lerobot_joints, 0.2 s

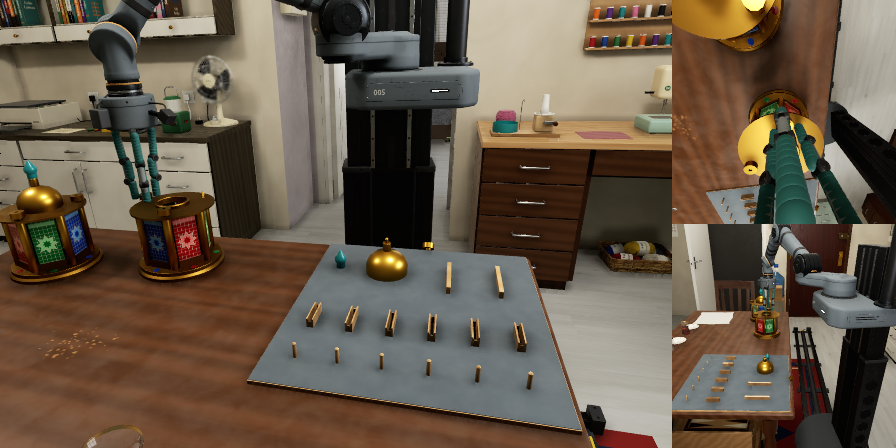R joints 41 30 56 84 -12 46 -23, 320 -515 156, 0 0 -100, -87 -50 0, 33. Torso joints 858. Base. Camera 1176 -21 430, -92 -10 -37, -9 100 -4
{"j1.pos": 41.4, "j2.pos": 29.6, "j3.pos": 55.9, "j4.pos": 84.0, "j5.pos": -11.8, "j6.pos": 46.5, "j7.pos": -23.4, "grip.pos": 26, "t1.pos": 858.0, "forward.pos": 0.0, "left.pos": 0.0, "turn_left.pos": 0.0}

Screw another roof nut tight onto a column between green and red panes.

{"j1.pos": 45.2, "j2.pos": 24.7, "j3.pos": 55.2, "j4.pos": 85.6, "j5.pos": -11.4, "j6.pos": 45.4, "j7.pos": -50.0, "grip.pos": 26, "t1.pos": 858.0, "forward.pos": 0.0, "left.pos": 0.1, "turn_left.pos": 0.0}
